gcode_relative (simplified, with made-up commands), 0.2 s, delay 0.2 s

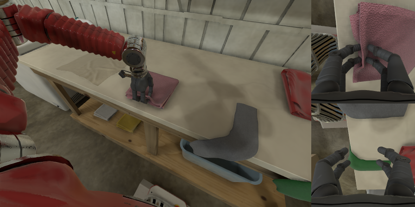R 459 -300 157, 0 0 -100, 100 0 0, 70, tips 18 -43 147, 18 43 147, -18 43 147, -18 -43 147. L 452 269 20, 15 2 -99, 98 10 15, 11, tips 18 17 144, 18 -10 143, -18 -11 143, -18 14 143. Camera 109 36 440, 59 30 -75, 46 -89 0

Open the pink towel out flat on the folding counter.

T1 G91 G1 X0.0 Y0.0 Z0.0 A0.0 B0.0 C0.0 S70.3
T2 G91 G1 X1.0 Y0.4 Z5.7 A-0.1 B1.6 C0.1 S18.0
T2 M100 (thumb) 0.1 1.4 0.5
T2 M100 (index) 0.0 -1.7 1.0
T2 M100 (middle) 0.0 -1.1 0.3
